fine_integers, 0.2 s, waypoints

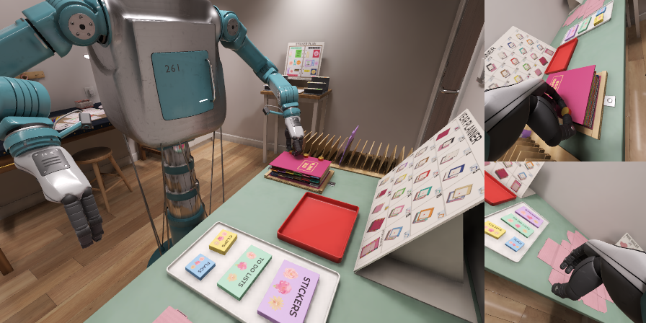R 396 -404 163, 0 0 -100, 100 0 0, 33, tips 15 23 124, 21 71 125, 4 71 125. L 356 274 51, -1 0 -100, -86 51 1, 5, tips 17 -33 106, 18 -60 108, 7 -44 63. Base. Camera 794 -447 427, -63 64 -44, 72 69 -2
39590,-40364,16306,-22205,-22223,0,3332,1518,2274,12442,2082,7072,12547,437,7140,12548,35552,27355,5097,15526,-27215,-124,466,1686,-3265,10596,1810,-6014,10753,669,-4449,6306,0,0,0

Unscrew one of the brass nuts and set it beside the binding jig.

39585,-40392,16298,-22203,-22227,6,3338,1544,2231,12433,2079,7094,12550,440,7162,12554,35530,27251,5097,21476,-22867,15,0,1767,-3742,10366,1946,-5309,10350,670,-4452,6276,-4,-4,-1
